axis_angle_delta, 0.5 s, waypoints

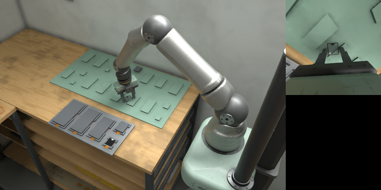R 548 -110 23, -6 -9 -99, -58 -81 11, 46. Base. Camera -19 728 990, 36 -63 -69, -87 -49 -1

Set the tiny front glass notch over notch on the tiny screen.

position: 0.0 0.0 0.0; rotation: -0.33 -0.20 -0.92 0.2; gripper: 2.8
base: 0.0 0.0 0.0
